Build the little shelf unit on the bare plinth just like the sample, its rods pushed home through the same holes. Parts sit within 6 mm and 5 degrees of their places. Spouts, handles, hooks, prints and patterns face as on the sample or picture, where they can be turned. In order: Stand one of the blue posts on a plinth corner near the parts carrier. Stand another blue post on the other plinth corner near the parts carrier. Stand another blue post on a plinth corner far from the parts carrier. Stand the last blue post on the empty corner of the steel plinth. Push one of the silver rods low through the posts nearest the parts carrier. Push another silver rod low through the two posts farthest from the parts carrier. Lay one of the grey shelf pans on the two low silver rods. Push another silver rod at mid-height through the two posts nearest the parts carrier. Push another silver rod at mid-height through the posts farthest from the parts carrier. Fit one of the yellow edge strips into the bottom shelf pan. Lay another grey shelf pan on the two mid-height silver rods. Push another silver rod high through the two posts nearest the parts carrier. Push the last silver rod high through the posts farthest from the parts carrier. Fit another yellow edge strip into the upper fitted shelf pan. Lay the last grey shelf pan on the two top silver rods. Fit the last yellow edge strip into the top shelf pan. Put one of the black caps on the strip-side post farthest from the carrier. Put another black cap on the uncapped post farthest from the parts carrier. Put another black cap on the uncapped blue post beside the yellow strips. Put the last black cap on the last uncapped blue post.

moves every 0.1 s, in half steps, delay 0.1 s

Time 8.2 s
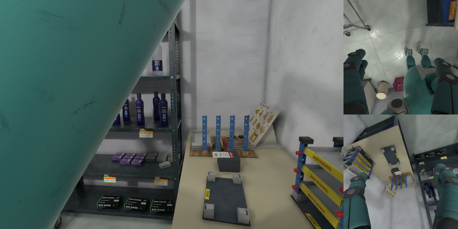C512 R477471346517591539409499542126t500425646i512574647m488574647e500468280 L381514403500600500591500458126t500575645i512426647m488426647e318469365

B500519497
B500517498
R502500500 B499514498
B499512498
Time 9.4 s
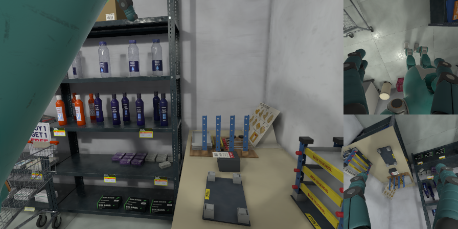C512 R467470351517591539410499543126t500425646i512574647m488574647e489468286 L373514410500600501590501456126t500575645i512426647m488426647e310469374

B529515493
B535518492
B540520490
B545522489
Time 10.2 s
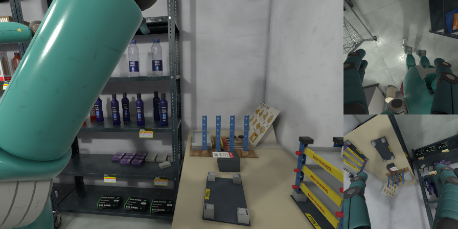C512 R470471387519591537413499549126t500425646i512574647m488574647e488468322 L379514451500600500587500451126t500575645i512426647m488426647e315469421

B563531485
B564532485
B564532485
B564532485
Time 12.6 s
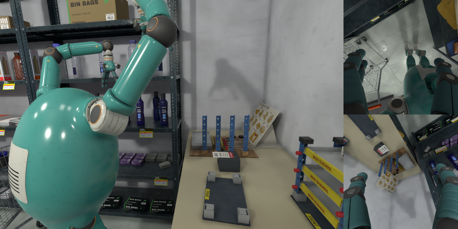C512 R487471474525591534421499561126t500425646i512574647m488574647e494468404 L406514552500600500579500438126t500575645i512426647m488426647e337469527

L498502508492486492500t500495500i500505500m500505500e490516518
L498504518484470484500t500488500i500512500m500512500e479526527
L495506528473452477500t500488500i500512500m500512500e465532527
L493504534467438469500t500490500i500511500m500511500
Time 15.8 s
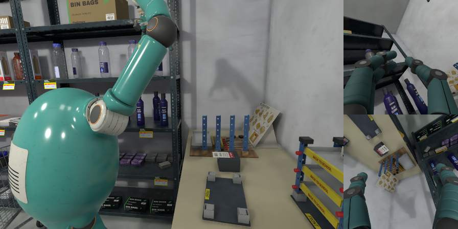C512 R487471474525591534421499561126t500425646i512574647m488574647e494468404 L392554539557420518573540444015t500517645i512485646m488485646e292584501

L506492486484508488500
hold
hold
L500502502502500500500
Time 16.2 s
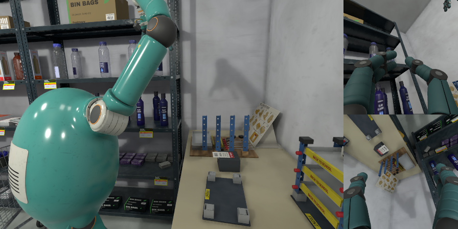C512 R487471474525591534421499561126t500425646i512574647m488574647e494468404 L393552536551417524573527437015t500517645i512485646m488485646e293587499

hold
hold
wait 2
R500500500500500502500
R500502498502500504500
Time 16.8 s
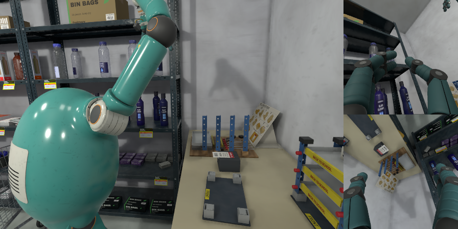C512 R487471474525591534421499561126t500425646i512574647m488574647e494468404 L393552536551417523573527437015t500517645i512485646m488485646e294587499

R500502498504498506500
R498500496504498506500e500502482
R498500494504498508500
R498500494506498512500e501504476
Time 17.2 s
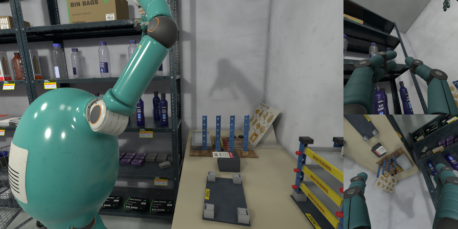C512 R486471473520591536420494560126t500425646i512574647m488574647e495468401 L393552536551417523573527437015t500517645i512485646m488485646e294587499

R498502494508498514500
R498500494510498516500e503506470
R498498492512498520500e501506466
R496496492513496522500e503510464
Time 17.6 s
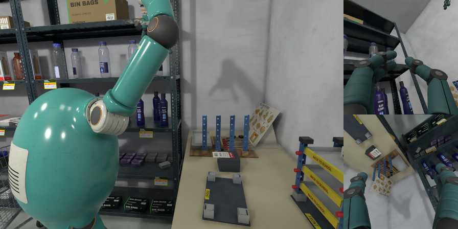C512 R485471472510590543421481558126t500425646i512574647m488574647e496470395 L393552536551417523573527438015t500517645i512485646m488485646e293587499

R496498492515496524500e509514466
R494494492517496526500e509516462
R496492492519496530500e509518460
R496488492521496535500e511522460
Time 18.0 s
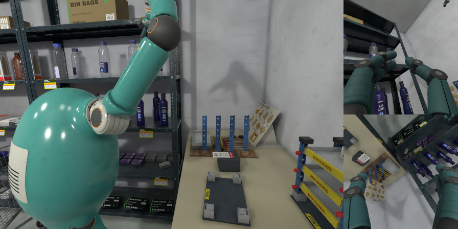C512 R484470471492585553425460552126t500425646i512574647m488574647e498473387 L393552536551417523573527438015t500517645i512485646m488485646e294587499

R498484492523496537500e513528460
R500478492525496541500e515532462
R502472490527496543500e517534462
R506466490527496547500e519538464
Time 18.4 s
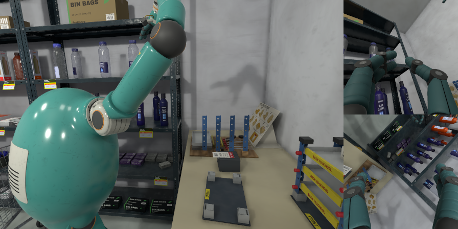C512 R483465470467568565440431541126t500425646i512574647m488574647e501480378 L393553536551417524573527437015t500517645i512485646m488485646e293587499

R510462492529496551500e521542467
R520460493529496555500e525548471
R528454491530496559500e527552473
R536450489530496563500e527554477
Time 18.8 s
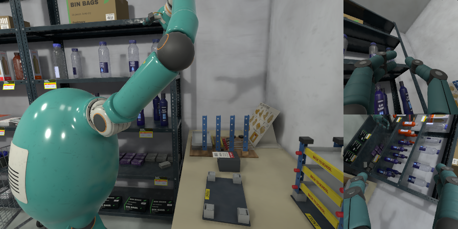C512 R485456468444535575471407522126t500425646i512574647m488574647e506489372 L393552536551417523573527438015t500517645i512485646m488485646e293587499

R548452493530496567500e532558485
R560456496526496569500
R572460502524496573500e534558499
R584468510520494576500e536562507
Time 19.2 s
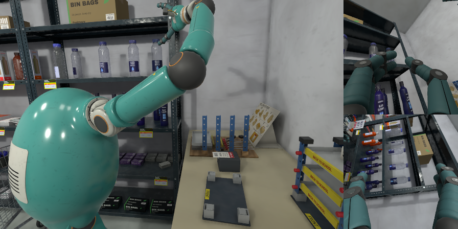C512 R496445467436488576521402502126t500425646i512574647m488574647e513502370 L393552536551417523573527438015t500517645i512485646m488485646e294587499

R593478520516494578500e538560519
R597494536510492580500e537558525
R601516555502490582500e539558537 L500500500
R596530572496488582500e537552543
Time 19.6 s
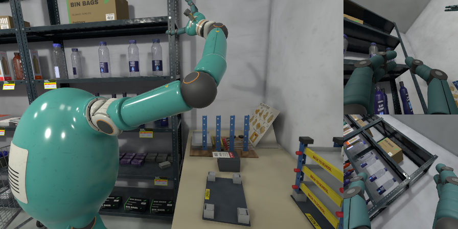C512 R517441473452447570572431497126t500425646i512574647m488574647e521514376 L393552536551417523573527438015t500517645i512485646m488485646e293587499

R586548592488486580500e533546551
R575566612478486581500e531540559
R551578627470484577500e528530565
R538606647460484575500e524524567
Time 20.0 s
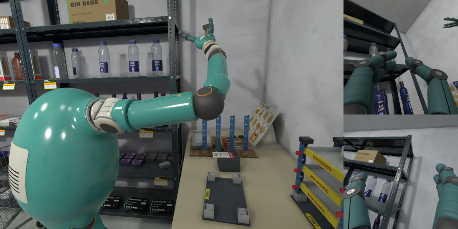C512 R534452495480435574598485513126t500425646i512574647m488574647e528523388 L393552536551417523573527438015t500517645i512485646m488485646e294587499

R518614654452486571500e520512574
R502614646444488561500
R493614632437492552500
R493596604439500540500e506478564
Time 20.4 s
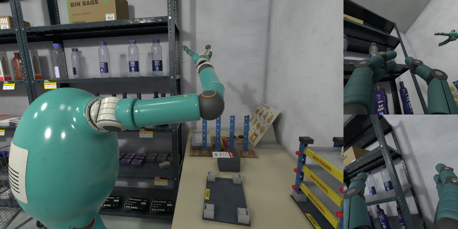C512 R536477528497463593590539518126t500425646i512574647m488574647e531522404 L393552536551417524573527438015t500517645i512485646m488485646e294587499

R492584578441504531500
R497574558441506526500e497468550
R497556538445506521500e491452544
R495550522446508517500e489452540
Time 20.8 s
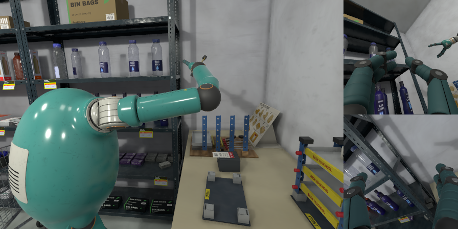C512 R534495544503506600579560494126t500425646i512574647m488574647e530516416 L393552536551417523573527438015t500517645i512485646m488485646e294587499

R494546510446510515500e489454538
R494542500448510513500e487454538
R492536488450512511500e485454534
R489528478450512511500e481452530
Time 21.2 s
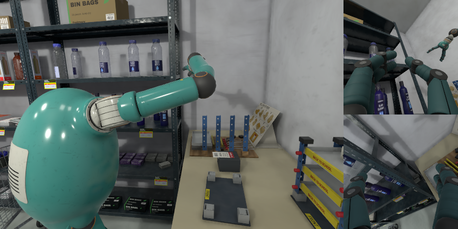C512 R533506546507544590571561465126t500425646i512574647m488574647e527506423 L393552536551417524573527438015t500517645i512485646m488485646e294587499

R493536470448514513500e479454533
R495534464450516513500e479456529
R499538458450518515500e479460529
R505546454448522517500e477464533
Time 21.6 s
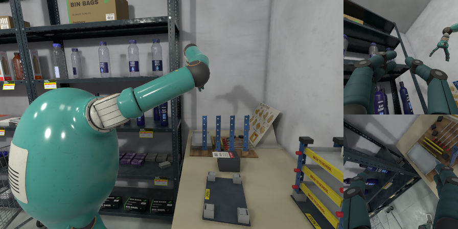C512 R531514538510574566561548437126t500425646i512574647m488574647e523497430 L393552536551417524573527437015t500517645i512485646m488485646e293587499

R511538450452524517500e477466529
R515542450456526517500e481476528
R519544454460526517500e485488526
R519534458466526515500e485486524
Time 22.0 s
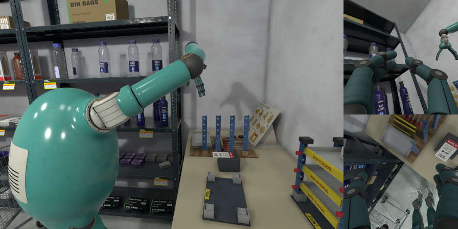C512 R534524527509593535542529414126t500425646i512574647m488574647e518491436 L393552536551417523573527438015t500517645i512485646m488485646e293587499

R519530462470526511500e487490524
R517524464474524509500e489492520
R515518468478522509500e488492516
R513516470482520508500e492494516
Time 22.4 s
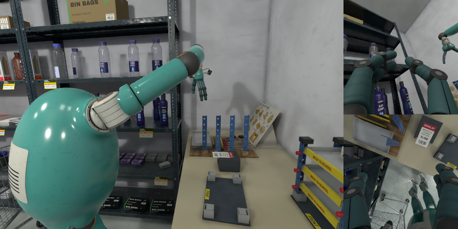C512 R538530518505599514523512403126t500425646i512574647m488574647e516489440 L393552536551417523573527438015t500517645i512485646m488485646e294587499

R511512474484518506500e492494516
R511506476486516504500e492494512
R509506480488514504500e492496512
R508504484490512504500
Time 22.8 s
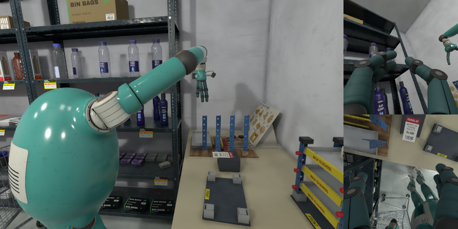C512 R541532512502600501510501400126t500425646i512574647m488574647e514488442 L393552536551417523573527438015t500517645i512485646m488485646e294587499

R506500488492510502500
R504504490494508502500
R502500494496504500500
hold
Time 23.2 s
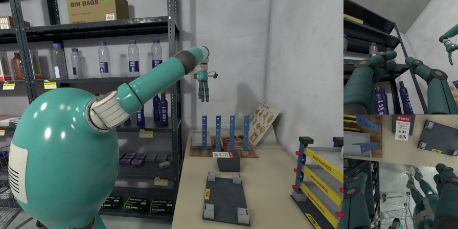C512 R542532509500600496503496400126t500425646i512574647m488574647e514489443 L393552536551417523573527438015t500517645i512485646m488485646e294587499

hold
R504512506t500502500i500498500m500498500
R510524514t500511500i500489500m500489500
R519540522t500512500i500488500m500488500
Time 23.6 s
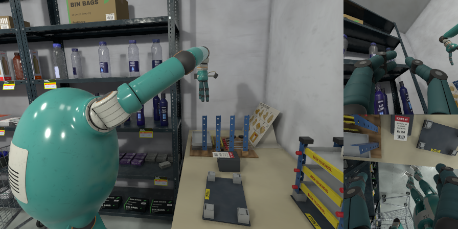C512 R542534510500600495503495400126t500426646i512572647m488572647e514490445 L393552536551417523573527438015t500517645i512485646m488485646e294587499

R525550529t500511500i500489500m500489500
R527558531t500508499i500490499m500490499
R525554529t500506500i500489500m500489500
R519540524t500505500i500489500m500489500
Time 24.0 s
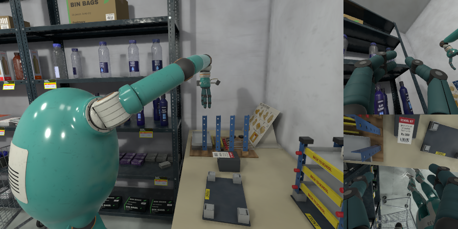C512 R547545516500600495503495400100t500440646i512557647m488557647e513498454 L393552536551417524573527438015t500517645i512485646m488485646e294587499

R512526516t500506500i500488500m500488500
R506512506t500507500i500489500m500489500
Rt500508500i500489500m500489500
R500500500t500508500i500488500m500488500
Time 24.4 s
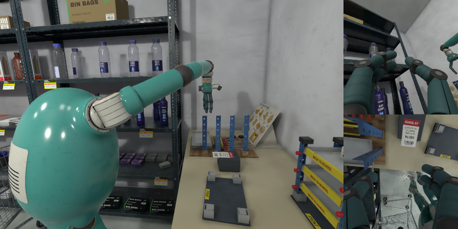C512 R550550519500600495503495400080t500447646i512544647m488544647e512501457 L393552536551417523573527438015t500517645i512485646m488485646e294587499

Rt500509500i500488500m500488500
Rt500509500i500488500m500488500
Rt500509500i500488500m500488500
Rt500510500i500488500m500488500
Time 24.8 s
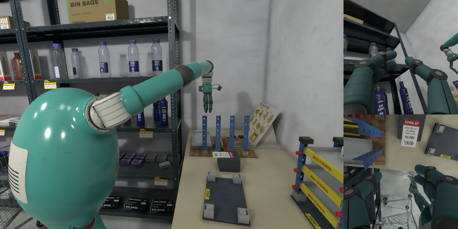C512 R549550519500600496503496400057t500457646i512531647m488531647e512501457 L393552536551417523573527438015t500517645i512485646m488485646e294587499

Rt500512500i500487500m500487500
Rt500512500i500494500m500494500
Rt500513500i500494500m500494500
Rt500513500
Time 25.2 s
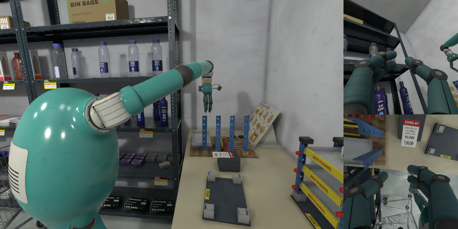C512 R549550519500600496503496400032t500470646i512519647m488519647e512501457 L393552536551417523573527438015t500517645i512485646m488485646e294587499

Rt500502499i500497499m500497499
Rt500509497i500491497m500491497
Rt500503500i500499500m500499500
R500500500500502500500t500510497i500494498m500494498
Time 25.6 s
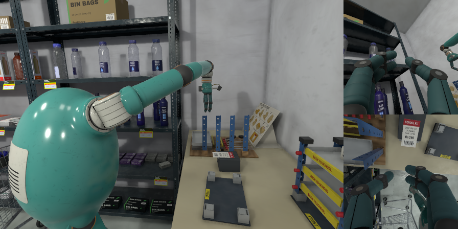C512 R549550519500600496503496400020t500478645i512515646m488515646e512501457 L393552536551417523573527438015t500517645i512485646m488485646e294587499

R500500502t500515495i500491497m500491497
Rt500501501i500503501m500503501
hold
hold
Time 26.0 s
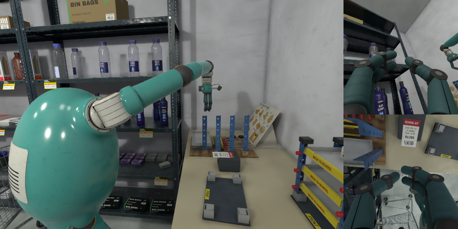C512 R549550519500600496502496400004t500489643i512510645m488510645e512502458 L393552536551417523573527438015t500517645i512485646m488485646e294587499

hold
B502502499
Rt500499500 B506507496
B511514492
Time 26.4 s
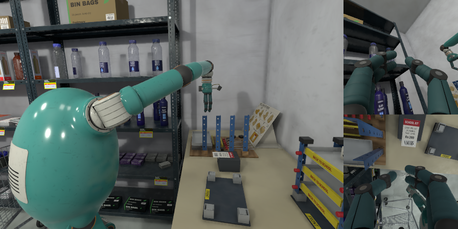C512 R550550519500600496502496400015t500484646i512516647m488516647e512502459 L393552537551417523573527437015t500517645i512485646m488485646e293587501

R500500506 B516520488
B521525485
B524529482
B527532480
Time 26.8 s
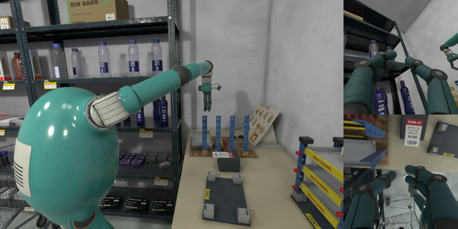C512 R550550525500600496498496400016t500483645i512516647m488516647e509502467 L394552549552417521571527435015t500517645i512485646m488485646e293587519

B528534479
B529534479
B527533480
B525531481
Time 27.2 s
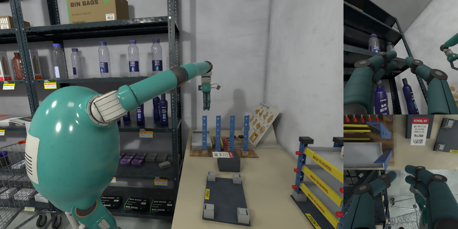C512 R551550535500600496492496400016t500483645i512516647m488516647e507502479 L397552568553417518566527430015t500517645i512485646m488485646e294587544

B523528483
B519522486
B515517489
B510512493
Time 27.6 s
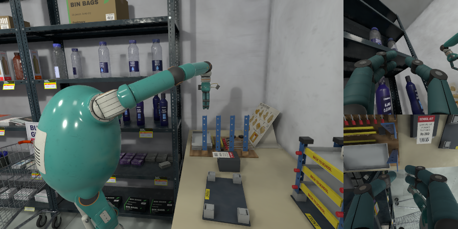C512 R552550542499600495487495401016t500483645i512516647m488516647e505502487 L400552583554417516563527427015t500517645i512485646m488485646e296587562

B504505497
hold
hold
hold
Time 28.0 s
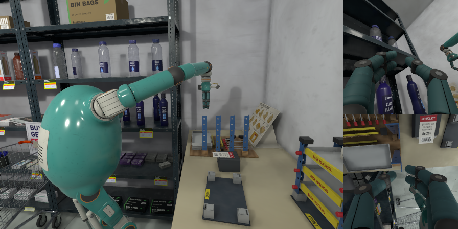C512 R552550542499600496486496401016t500483645i512516647m488516647e505502488 L400552585554417515562527427015t500517645i512485646m488485646e297587564

hold
hold
hold
hold
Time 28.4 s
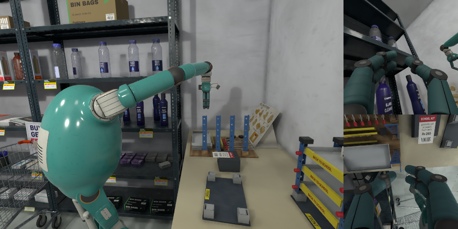C512 R553550542499600496486496401016t500483645i512516647m488516647e505502488 L400552585554417515562527427015t500517645i512485646m488485646e297587564

R496514500
R492528500500498500500
R490532498
R492528498500498500500
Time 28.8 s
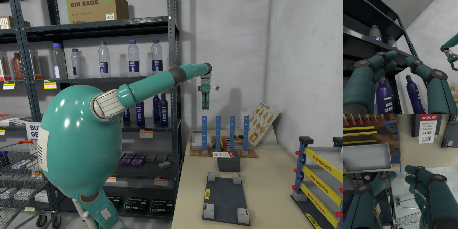C512 R551554542499600496487495401016t500483645i512516647m488516647e507502485 L400552585554417515562527427015t500517645i512485646m488485646e297587564

R494518498
hold
hold
hold
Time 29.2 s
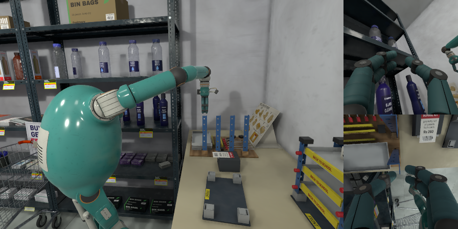C512 R550557542500600495487495401016t500483645i512516647m488516647e508503483 L400552585554417515562527427015t500517645i512485646m488485646e297587564

R500516502
R498532502502500502500
R498544502
R500546502
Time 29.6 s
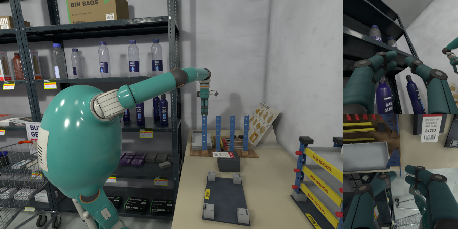C512 R550562542499600496487496401016t500483645i512516647m488516647e509505482 L400552585554417515562527427015t500517645i512485646m488485646e297587564

R500550500
R500550500
R502546500
R500538500e502510502
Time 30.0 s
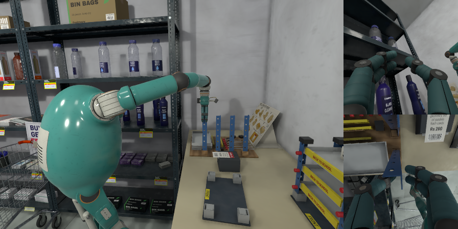C512 R550572543499600496487496401016t500483645i512516647m488516647e510509482 L400552585554417515562527427015t500517645i512485646m488485646e297587564

R500520500
hold
hold
Rt500504500i500496500m500496500
R500500500t500505500i500495500m500495500
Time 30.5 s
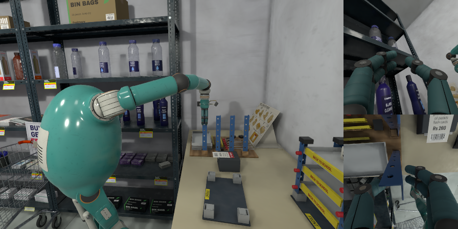C512 R550576543499600496487496401015t500483645i512516647m488516647e510510482 L400552585554417515562527427015t500517645i512485646m488485646e297587564

Rt500505500i500495500m500495500
Rt500505500i500495500m500495500
Rt500505500i500495500m500495500
Rt500505500i500495500m500495500
